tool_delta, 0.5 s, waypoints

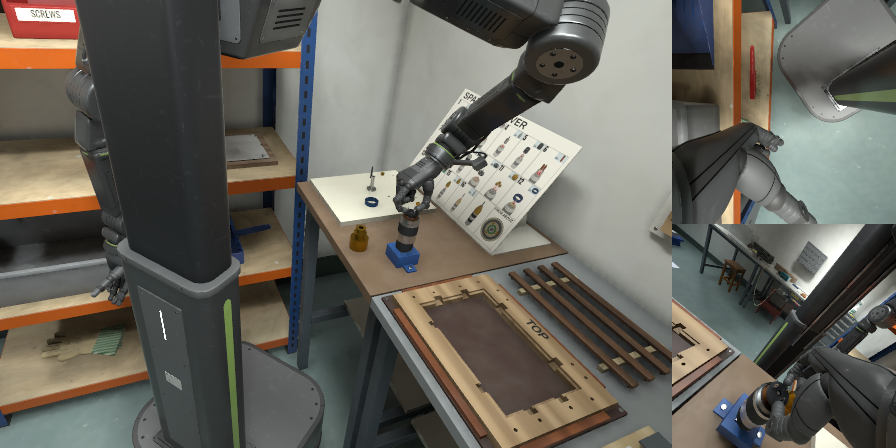R 198 454 755, -3 99 -11, -92 -7 -39, 13, tips 14 21 91, 14 55 92, 5 38 56, -8 35 50, -18 34 45. L -480 750 744, -36 58 -73, -12 -81 -58, 81, tips 13 10 103, 18 -89 104, 3 -90 105, -11 -90 102, -24 -88 86. Base. Camera 1375, 5 55 83, 100 -9 0

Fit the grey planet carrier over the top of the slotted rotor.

R500500504500500500497t500501499i500496498m500500500r500500500l500500500 L500500500t500500500i500500500m500500500l500500500 B500500500
